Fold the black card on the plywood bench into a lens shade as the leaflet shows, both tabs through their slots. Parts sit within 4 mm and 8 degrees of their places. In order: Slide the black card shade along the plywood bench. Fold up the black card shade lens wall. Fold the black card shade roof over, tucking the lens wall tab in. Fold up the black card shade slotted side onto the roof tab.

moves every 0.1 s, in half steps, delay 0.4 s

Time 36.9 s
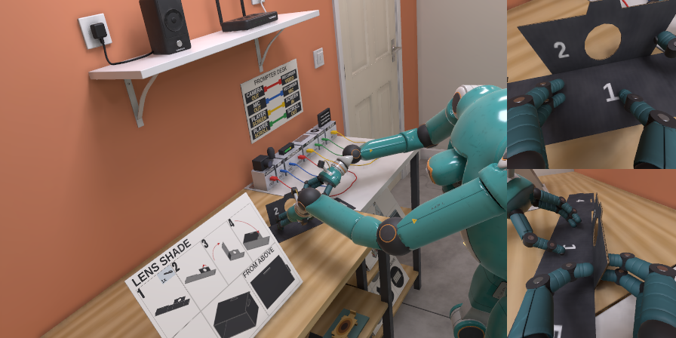C524 R522689599422547458453501588005t500495626i512519629m488515630e641660636 L504694572476569568596508525079t500549645i512453647m488453647e564654475

Rt500507497i500493498m500490495
Rt500507496i500493497m500489495
L496530495t500498501i500504500m500501501
R496504501 L497512490t500489500i500512500m500511500
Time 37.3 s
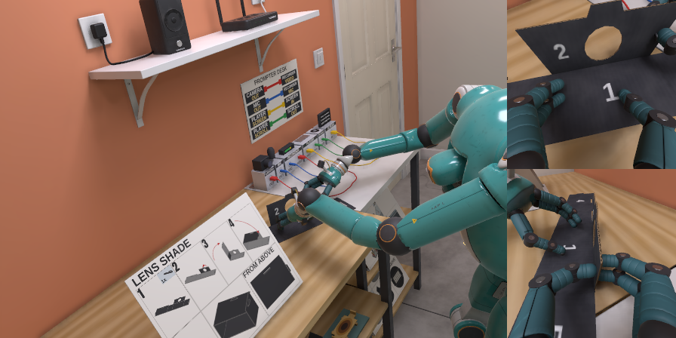C524 R522689598422547458453501588000t500498625i512515629m488513630e641660636 L504694572477569568597508525079t500548645i512453647m488452646e564654475

L497490484m500512500
L499472469499496498500t500490500i500512500
Rt500508495i500492496 L503456457504494499500t500489500i500512500m500512500
R502504499 L507462437504490499500t500488500i500510500m500512500
R507504502499502503500 L509468428506486500500t500491498i500506499m500507499
R518502505497504505500 L508478426507486502500t500497500i500503500m500502500e519534427
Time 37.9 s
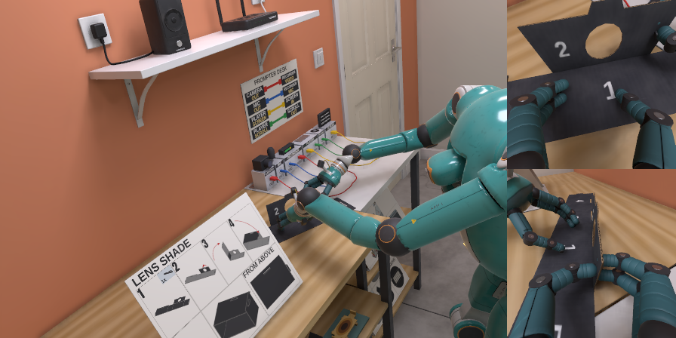C524 R522689599422547458453501588000t500498625i512515629m488512630e641660636 L504692570477571567597507525061t500539646i512463647m488461646e563655471

R532502507497506509500 L504484432508486504500t500497500i500503500m500502500
R548502512495508512500 L492494448508486506500t500490498i500508498m500508499
R559500515494508514500 L480502462509486508500t500498500i500502500m500501500
R566500517493510519500 L473512473509486510500t500502500i500499500m500501500
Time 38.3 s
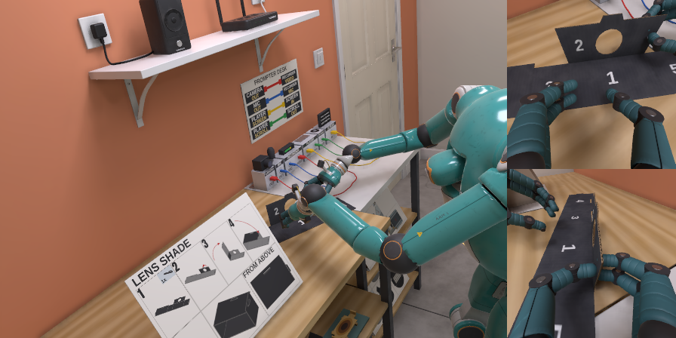C524 R523689599421546459454501589000t500498626i512515629m488512630e643661636 L505684556471568568594507534038t500528645i512473646m488472646e564660456

R568500516491510519500e588506487 L471516482510486512500t500505501
R567500514491510519500 L466516492510486512500
R566500515493510519500 L462516499510488512500
R561500514495510518500 L460514506509488510500
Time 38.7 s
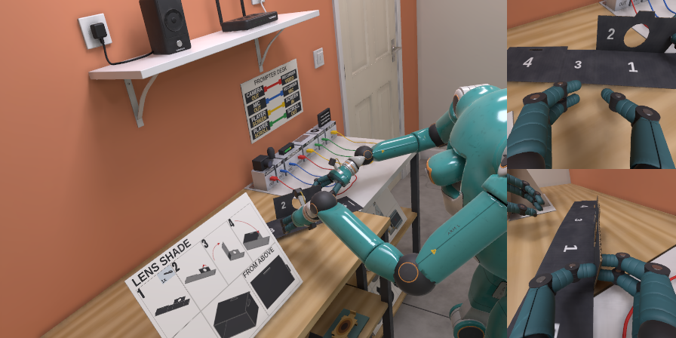C524 R532688601416538462459500591000t500498626i512515629m488512630e654661636 L503682546462563568590509542028t500522644i512478646m488475646e567664449

R552502511494510514500 L464514511507488508500
R536502508495506512500 L470510511505492509500
R523502505498504507500 L480508509504494505500
R511502501499502504500
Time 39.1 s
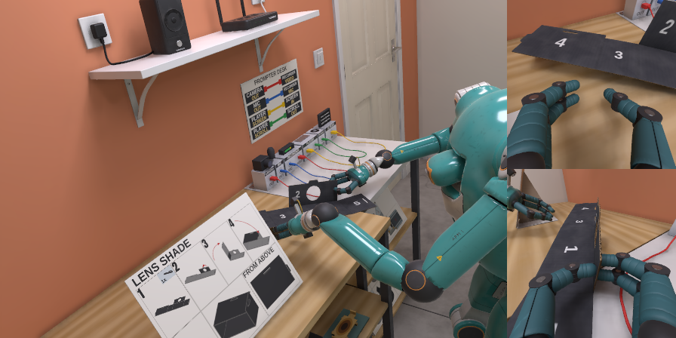C524 R548687606408522468467500594000t500498626i512515629m488512630e677665628 L494685544449553568584514553035t500527645i512475646m488474646e571668449

L499504503
R500502500
hold
hold
